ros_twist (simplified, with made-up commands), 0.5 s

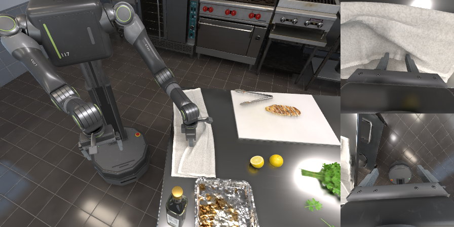R 601 8 194, 0 0 -100, 0 -100 0, 110. L 564 403 21, 4 8 -100, 91 -41 0, 46. Camera 1060 115 834, -64 23 -73, 35 94 -1

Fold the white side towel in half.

right_twist: {linear: {x: 0.000, y: 0.000, z: 0.000}, angular: {x: 0.00, y: 0.00, z: 0.00}}
right_gripper: {position: 0.110}
left_twist: {linear: {x: 0.001, y: 0.001, z: -0.001}, angular: {x: 0.00, y: 0.01, z: 0.00}}
left_gripper: {position: 0.033}
